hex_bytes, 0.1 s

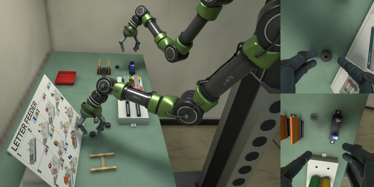R -19 595 1399, 0 100 0, 94 0 34, 62, tips 0 -40 145, 12 39 147, -12 39 147. L -155 736 781, 0 100 0, -94 0 -35, 43, tips 0 30 146, 12 -29 147, -12 -29 147. Base. Camera 773, 5 55 83, 100 -9 0

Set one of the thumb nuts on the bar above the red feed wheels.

8008008008008008007FA8008008008008008008008008007FF7FC83F800800800B9A8007E8800800817800800817800800800800
